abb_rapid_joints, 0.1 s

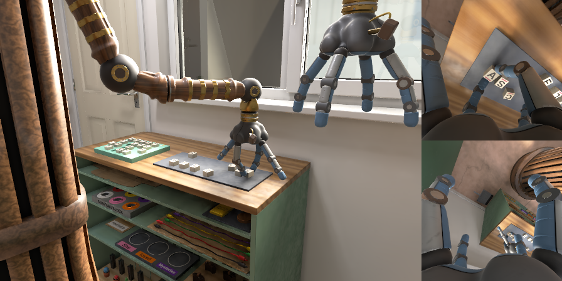R joints 87 87 -121 132 66 -70 -40, 416 -417 319, 0 0 -100, 0 100 0, 195, tips 0 -110 179, 109 0 179, 0 109 179, -109 0 179. L joints -38 15 13 72 -3 -87 26, 583 -30 42, 0 0 -100, -100 0 0, 29, tips 0 24 179, 142 0 161, 0 -24 179, -142 0 161. Torso joints 621. Base. Camera -180 -648 419, 66 70 -26, 73 -69 -1
T_ROB_R: MoveAbsJ [86.9,86.7,-121.0,131.9,65.7,-69.9,-39.7], vmax, fine, tool0;
T_ROB_R: g_MoveTo 195.4;
T_ROB_R: Set_thumb [0.0,-109.6,178.9];
T_ROB_R: Set_index [109.4,0.0,179.0];
T_ROB_R: Set_middle [0.0,109.4,179.0];
T_ROB_R: Set_ring [-109.4,0.0,179.0];
T_ROB_L: MoveAbsJ [-37.6,15.4,12.8,72.0,-3.2,-86.7,25.7], vmax, fine, tool0;
T_ROB_L: g_MoveTo 28.7;
T_ROB_L: Set_thumb [0.0,23.8,179.0];
T_ROB_L: Set_index [142.3,0.0,161.0];
T_ROB_L: Set_middle [-0.1,-24.5,178.9];
T_ROB_L: Set_ring [-141.9,0.0,161.3];
Set_torso [621.4];
Set_base [0.0,0.0,0.0];

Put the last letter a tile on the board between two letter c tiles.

T_ROB_R: MoveAbsJ [86.9,86.7,-121.0,132.0,65.7,-69.9,-39.6], vmax, fine, tool0;
T_ROB_L: MoveAbsJ [-37.6,14.5,13.0,75.6,-3.1,-89.5,27.2], vmax, fine, tool0;
T_ROB_L: g_MoveTo 13.9;
T_ROB_L: Set_thumb [0.0,21.9,177.5];
T_ROB_L: Set_index [141.0,0.0,161.5];
T_ROB_L: Set_middle [-0.1,-21.2,177.5];
T_ROB_L: Set_ring [-141.4,0.0,162.2];
Set_base [-0.1,-0.1,0.0];
